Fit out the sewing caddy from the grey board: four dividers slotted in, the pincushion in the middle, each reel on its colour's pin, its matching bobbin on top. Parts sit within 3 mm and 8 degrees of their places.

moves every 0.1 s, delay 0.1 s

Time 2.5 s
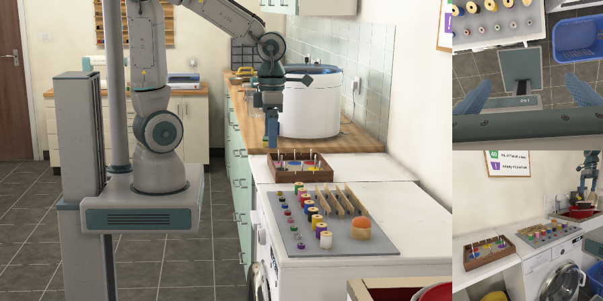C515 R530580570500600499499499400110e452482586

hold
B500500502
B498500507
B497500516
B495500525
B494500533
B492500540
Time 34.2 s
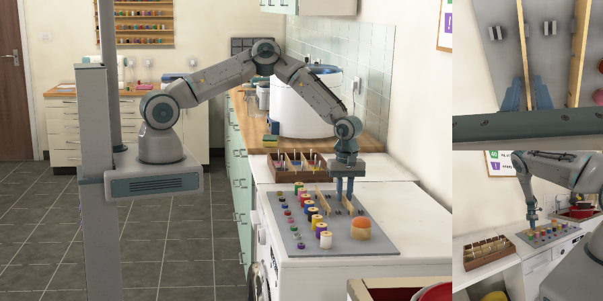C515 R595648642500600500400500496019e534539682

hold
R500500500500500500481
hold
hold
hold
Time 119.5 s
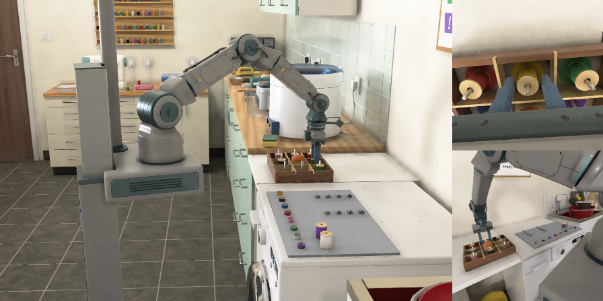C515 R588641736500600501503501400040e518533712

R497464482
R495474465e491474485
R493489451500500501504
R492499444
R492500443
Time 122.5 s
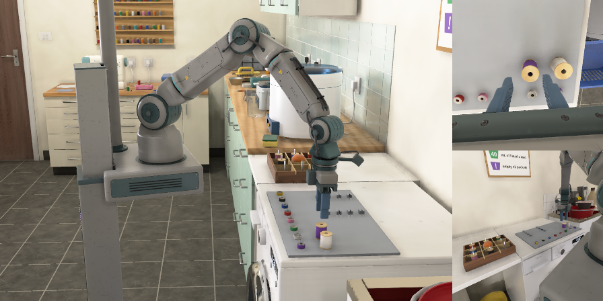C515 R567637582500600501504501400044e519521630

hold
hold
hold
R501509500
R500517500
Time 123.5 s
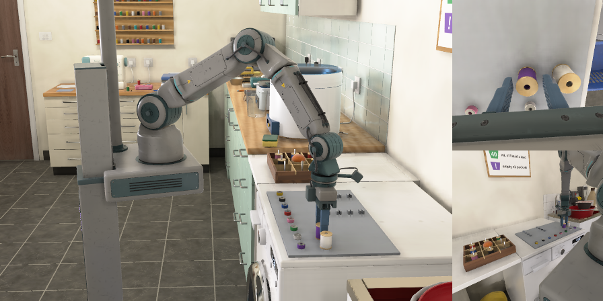C515 R567646581500600501503501400044e522526627

R500500501500500500460
R500500500500500500460e502501504
R500500500500500500460
R500500500500500500490
R500500500500500500490
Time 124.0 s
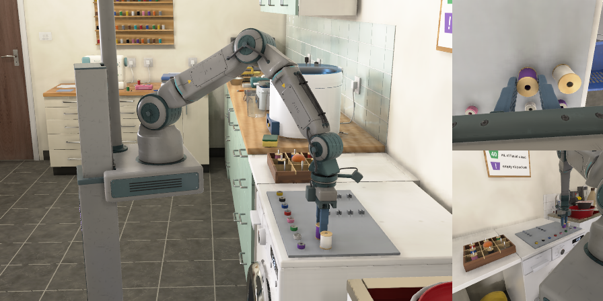C515 R567646581500600501503501400030e522527628

R500500500500500500490
hold
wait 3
R500489500
R500476501
R500462505
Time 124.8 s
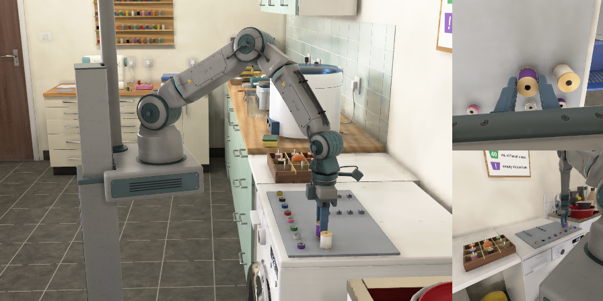C515 R567643581500600501503501400030e522526628

R500457513
R501461527500501500500
R502472541
R502485551
R502495555
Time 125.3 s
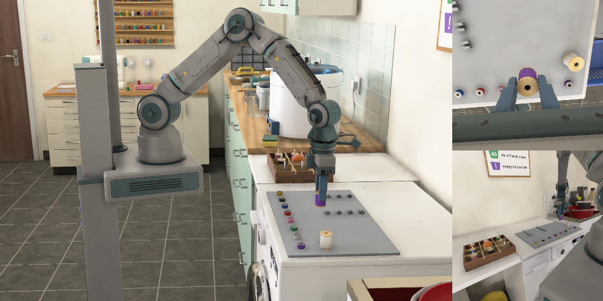C515 R568625594501600500503500400030e515513638

R503500557
R503500558
R503500557
R502500557
R502501557
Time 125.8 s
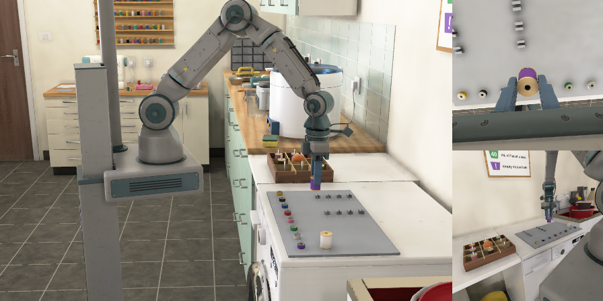C515 R569625624500600500503500400030e512506654

R503500557
R503500557
R503500557e496498531
R502500557500499500500e496499532
R503500557
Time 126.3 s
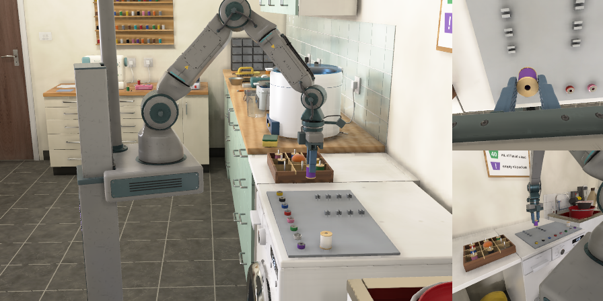C515 R570625653500600500503500400030e510504669

R503500557
R503500557
R502500557
R502500557
R503500556
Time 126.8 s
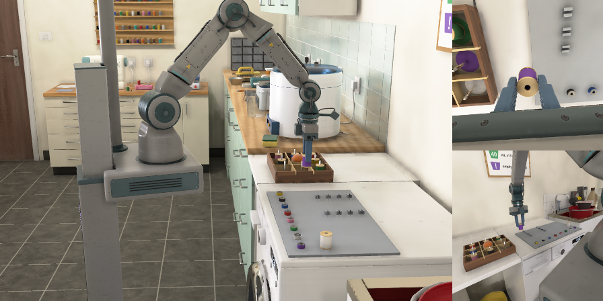C515 R571625683500600500503500400030e508505685

R504500556
R503502554
R503504550
R502507538
R501509525
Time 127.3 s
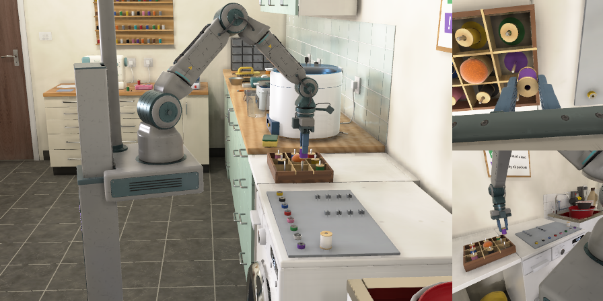C515 R573626711500600500504500400030e506509698

R500507511
hold
hold
hold
R500503500
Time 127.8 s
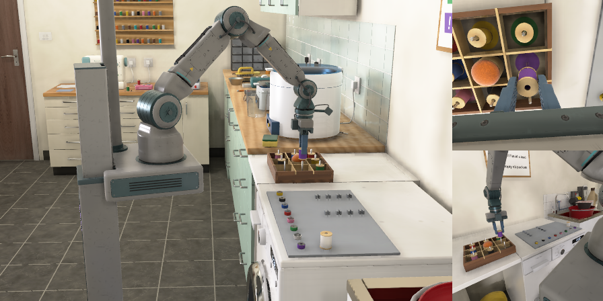C515 R573628715500600500504500400030e507512701

R500507500
R500511500
R500514499
R500519499
R500524500
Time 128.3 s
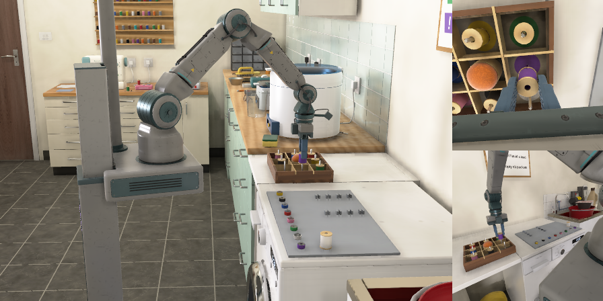C515 R573633715500600500503500400030e509514702

R500526500
R500523500
R500516500
R500510500
R500506500
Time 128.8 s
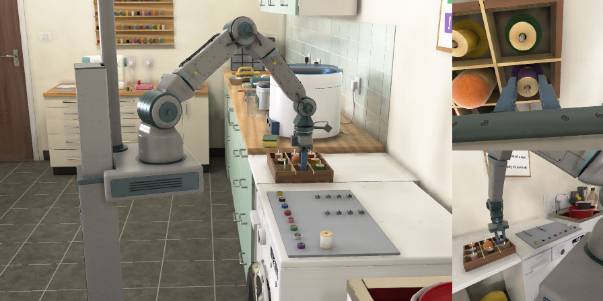C515 R573644715500600500503500400030e514520704

hold
hold
R500502500500500500510
hold
hold
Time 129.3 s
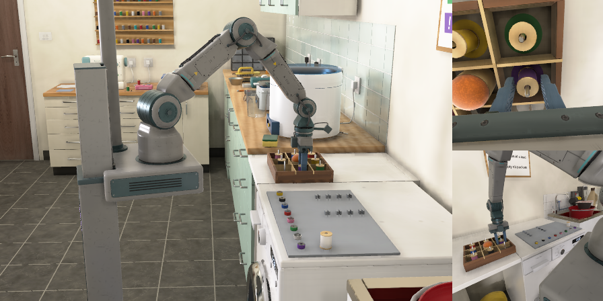C515 R573645715500600501503501400040e515521703

hold
hold
hold
R500489500e493495502
R500477498
R499466489
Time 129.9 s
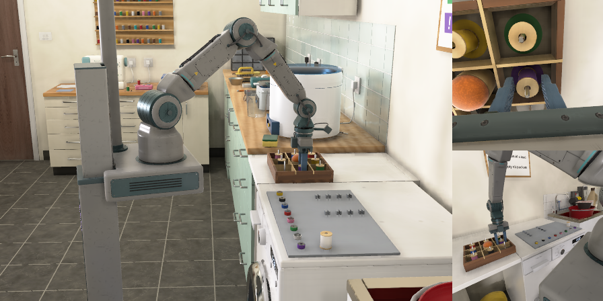C515 R573644715500600501503501400040e514520704

R499464477
R499475460
R498489449500500500504
R497499443
R497500442
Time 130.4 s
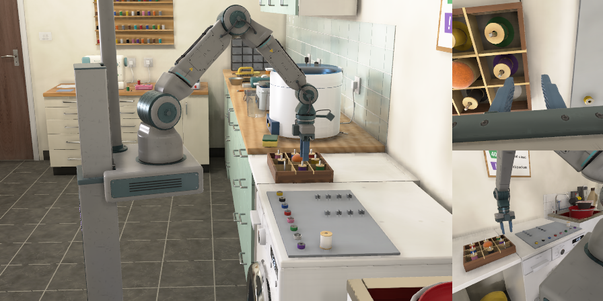C515 R572631701500600501504501400044e509510695

R497500442
R498500443
R498500443
R497499443
R497499442
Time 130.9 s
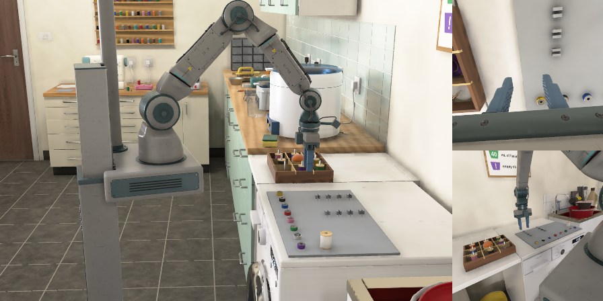C515 R571631671500600501504501400044e512507679

R498500443
R498500443
R498500443
R498500443e506505474
R498500443
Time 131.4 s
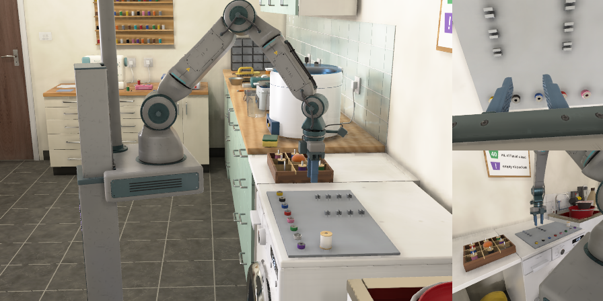C515 R570630641501600501504501400044e514507663

R498499443
R497499442
R497500442
R498500443
R498500443
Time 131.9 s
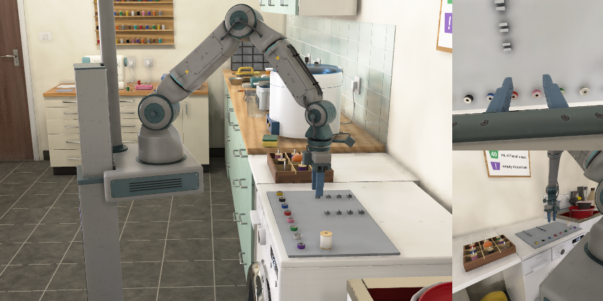C515 R569630611500600501504501400044e516511647

R498500443
R498500443
R498501444
R498506448
R499512455
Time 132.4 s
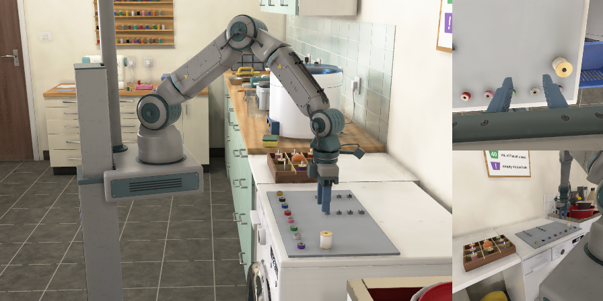C515 R568630581501600501504501400044e517518630

R499516469
R500516483
R500511494499501500500
hold
hold
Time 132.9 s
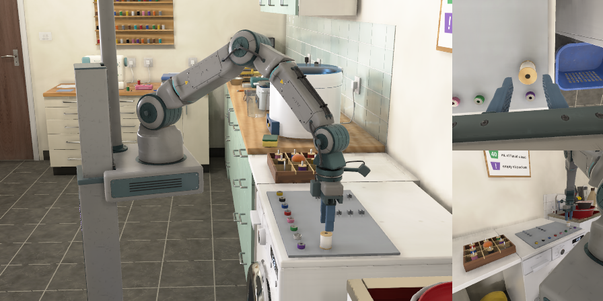C515 R567637567500600501503501400044e519528620

hold
R500509500
R500518500
R500521500
R500517500
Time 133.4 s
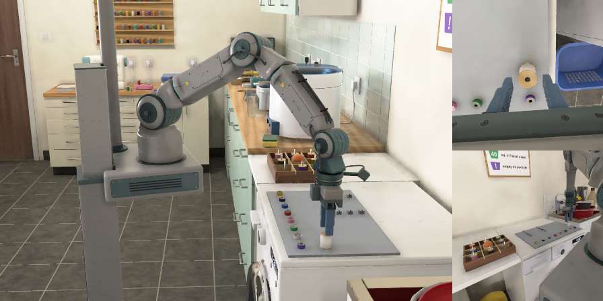C515 R567641567500600500503500400044e520530620

R500510501
hold
R500500500
R500500500500500500460
R500500500500500500460
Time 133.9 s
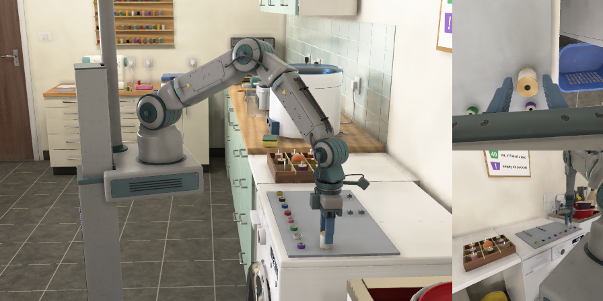C515 R567646567500600500503500400044e521532619

R500500500500500500468
hold
hold
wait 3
R500489500
R500476501
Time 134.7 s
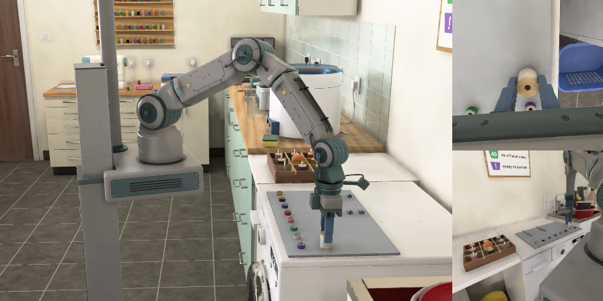C515 R567646567500600500503500400030e521532619

R499461506
R498456513e490472519
R498461527e490469526
R497472542e491470531
R496485552
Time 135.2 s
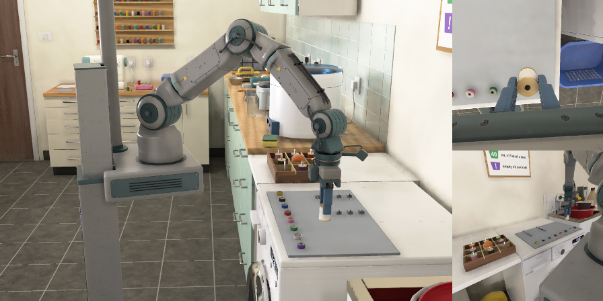C515 R567627575501600500503500400030e516520626

R495495556
R496500558
R496500558
R496500558
R495500558
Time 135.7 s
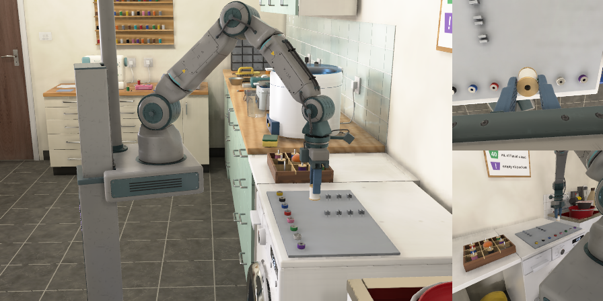C515 R565625604500600500503500400030e512508643

R496500558
R496500558
R496500558
R496500557
R496500557
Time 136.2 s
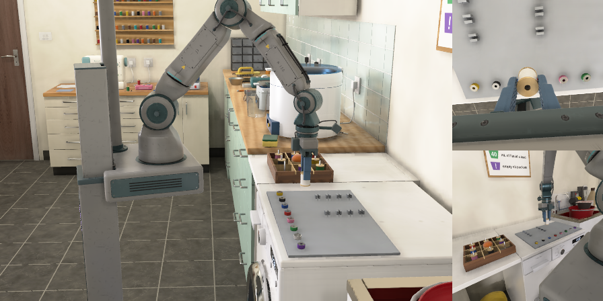C515 R563625634500600500503500400030e508502659

R496500557
R496501557
R495500558e492497530
R496500558e492499530
R496500558e492500529
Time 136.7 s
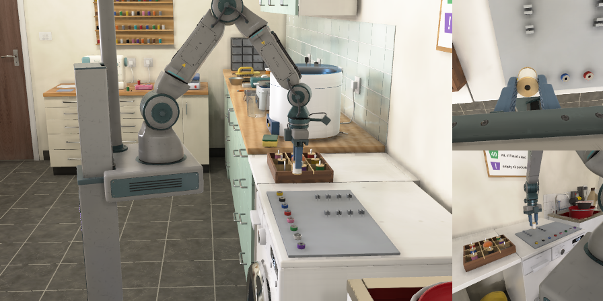C515 R560625664500600500503500400030e504499673

R496501557e493501527
R497500557e493502527
R497500558
R496500558
R496502555
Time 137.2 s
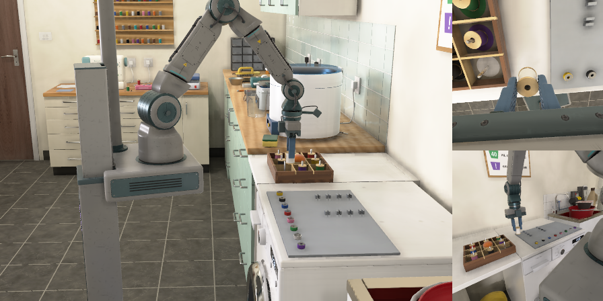C515 R558625694500600500503500400030e500500688

R497504550
R498507538501499500500
R498509525
R499507511
hold
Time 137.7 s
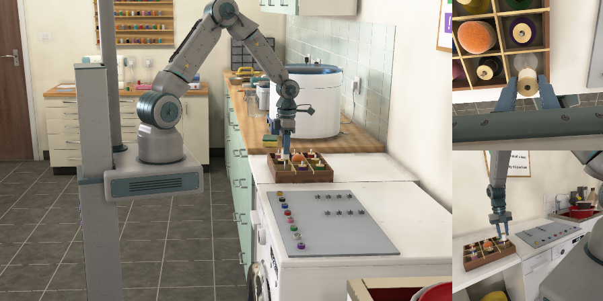C515 R557628714500600500504500400030e499504699

hold
hold
R500503500
R500507500
R500511500
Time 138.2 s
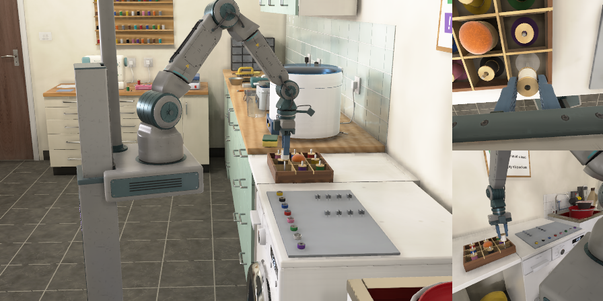C515 R557629715500600501504501400030e499505699

R500513499
R500519499
R500524499
R500526500
R500523500
